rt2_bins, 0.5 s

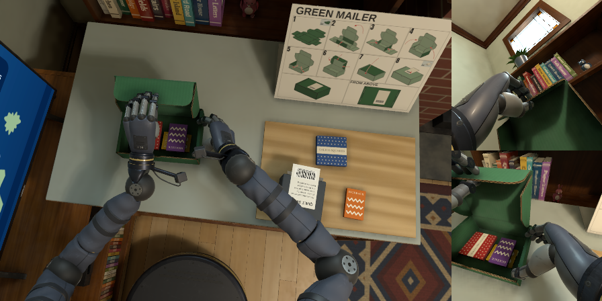R 614 -21 243, 0 58 -82, 100 -3 -2, 80, tips 19 1 125, 23 96 125, 4 95 125, -13 96 121, -28 97 106. L 666 92 374, 97 2 -26, -26 0 -97, 1, tips 16 -40 124, 21 -57 124, 5 -56 125, -13 -54 122, -27 -55 109. Base. Camera 351 -127 1214, 24 3 -97, 11 -99 0

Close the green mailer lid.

0 128 128 128 128 128 128 39 128 128 128 128 128 128 128 128 128 128 128 128 128 128 128 127 128 119 128 138 127 111 128 149 129 128 105 129 127 105 128 128 106 128 127 109 129 128 128 128
